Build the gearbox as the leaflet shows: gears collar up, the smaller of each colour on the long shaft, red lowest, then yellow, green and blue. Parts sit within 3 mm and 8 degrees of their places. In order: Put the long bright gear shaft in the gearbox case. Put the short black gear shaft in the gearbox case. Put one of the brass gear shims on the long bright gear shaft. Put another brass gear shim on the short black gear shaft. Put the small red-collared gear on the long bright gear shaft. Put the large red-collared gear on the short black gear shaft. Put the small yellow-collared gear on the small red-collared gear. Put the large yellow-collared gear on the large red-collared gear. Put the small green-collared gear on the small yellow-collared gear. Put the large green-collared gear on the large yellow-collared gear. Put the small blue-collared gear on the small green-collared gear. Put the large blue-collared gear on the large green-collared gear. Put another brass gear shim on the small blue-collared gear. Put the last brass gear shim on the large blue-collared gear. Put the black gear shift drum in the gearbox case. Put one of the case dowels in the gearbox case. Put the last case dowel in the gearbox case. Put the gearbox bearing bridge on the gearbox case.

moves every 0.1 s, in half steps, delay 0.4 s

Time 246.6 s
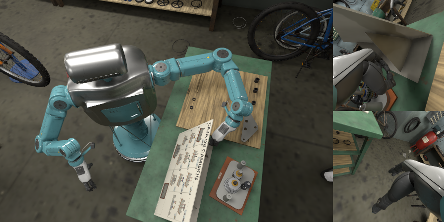C560 R388752302498600509526510404096t515488623i521606624m504606625e324739343 L546730332503599486574507567000t518465606i519445608m507456563e555685423

L510484391500468498500
L508486393500468498500
L507488397498470498500
L507494410498474498500
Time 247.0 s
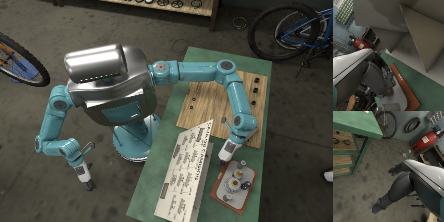C560 R388752302498600509526510404096t515488623i521606624m504606625e324739343 L550727309506599487556507582000t518465606i519445608m507456563e556685404

L505498426500478498500
L505504446499484496500
L504508465499488496500
L505508483
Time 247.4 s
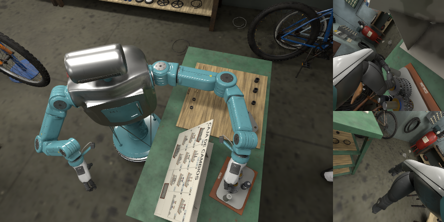C560 R388752302498600509526510404096t515488623i521606624m504606625e324739343 L551723287508599489536507593000t518465606i519445608m507456563e552683384

hold
hold
L500500500
L500502500
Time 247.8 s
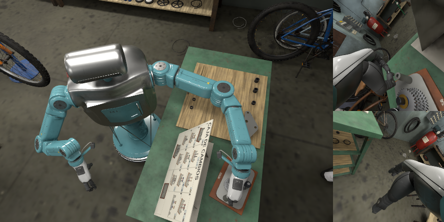C560 R388752302498600509526510404096t515488623i521606624m504606625e324739343 L552723275511599490524507597000t518465606i519445608m507456563e548683373

L498512500e501498504
L498520500
L500518500
L500516500
L500514500
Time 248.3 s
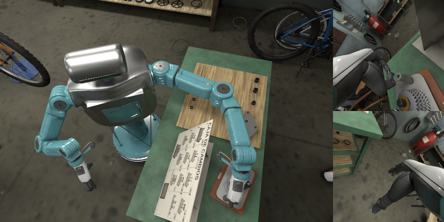C560 R388752302498600509526510404096t515488623i521606624m504606625e324739343 L552724274511599490524507597000t518465606i519445608m507456563e547683372

L500514500
L500514500
L500514500
hold
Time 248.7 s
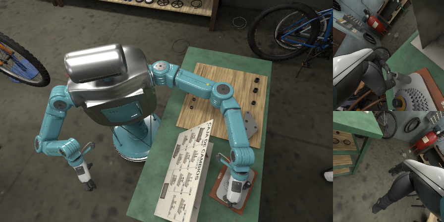C560 R388752302498600509526510404096t515488623i521606624m504606625e324739343 L552728274511599490524507597000t518465606i519445608m507456563e547684372

hold
L500500500
hold
Lt500496499i501505498m500499499
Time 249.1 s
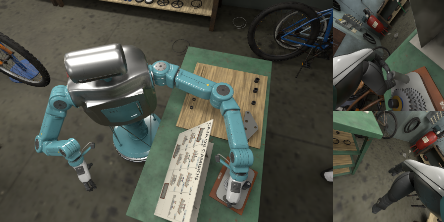C560 R388752302498600509526510404096t515488623i521606624m504606625e324739343 L552731274511599490524507597000t518465606i519445608m507456563e547685372

Lt500499499i500502499m500499500
Lt500501500i500499500m500501500
Lt500501500i500498500m500501501
Lt500502500
Lt500503500i500498500
Lt500505501i499496500
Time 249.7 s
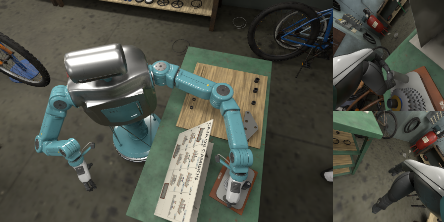C560 R388752302498600509526510404096t515488623i521606624m504606625e324739343 L552731274511599490524507597000t518465606i519445608m507455563e547685372

Lt500503500i499495500m500500502
Lt500501500m500501506
Lt500499500m500500506
Li500499500m500500506
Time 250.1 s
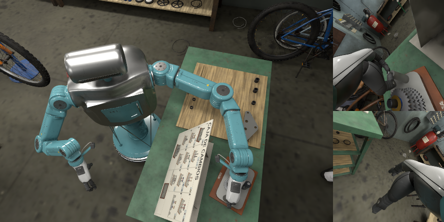C560 R388752302498600509526510404096t515488623i521606624m504606625e324739343 L552731274511599490524507597003t518467606i519442608m507456564e547685372

Lm500500505
L500498500m500500502
L500482500m500500502
L500464500
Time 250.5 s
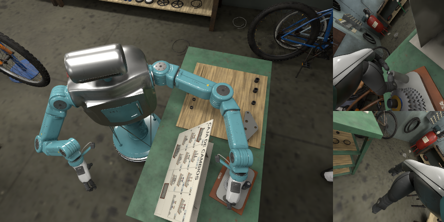C560 R388752302498600509526510404096t515488623i521606624m504606625e324739343 L552731274511599490524507597008t518470606i518438608m507457569e547685372

L500454500
L500454500
L500472500
hold
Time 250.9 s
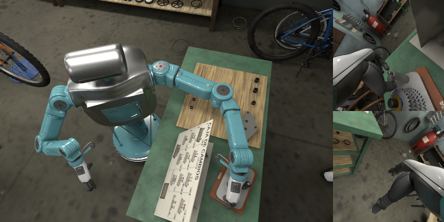C560 R388752302498600509526510404096t515488623i521606624m504606625e324739343 L552730274511599490524507597008t518470606i518437608m507457573e547685372

L500500500
hold
hold
Lt500503504i499496506m499500505
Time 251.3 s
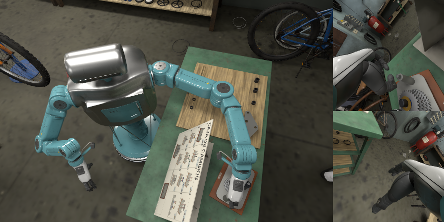C560 R388752302498600509526510404096t515488623i521606624m504606625e324739343 L552721274511599490524507597008t518470606i518437608m507457574e547682372

Lt500514514i498483515m499495523
Lt500529517i502469516m498473543
Lt499536512i505468509m498449544
Lt499528504i505478502m499447527
Lt498515499i505491500m503465508
Li503495499m503482500
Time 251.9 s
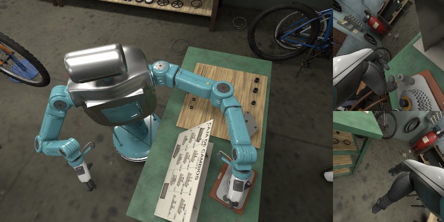C560 R388752302498600509526510404096t515488623i521606624m504606625e324739343 L552721274511599490524507597015t518474612i516430616m507457582e547682372

Lm502492499
L500496502t499497501i501502501m501503500
L505482505500494502500t499496501i500505501m500504500
L512466512500486502500m500505500
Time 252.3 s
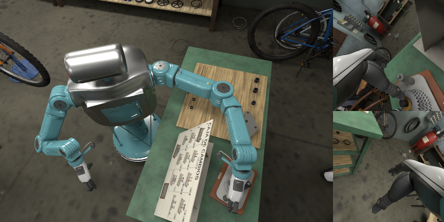C560 R388752302498600509526510404096t515488623i521606624m504606625e324739343 L552721274511599490524507597096t517510624i522397625m505402626e547682372

L528464532500478502500t500495501i500504500m500503500e514478534
L543474551502472502500t500495501i501500500m500502500e521480551
L556490563503466504500t500498500i500501500
L558504567503464504500t500499500m500501500
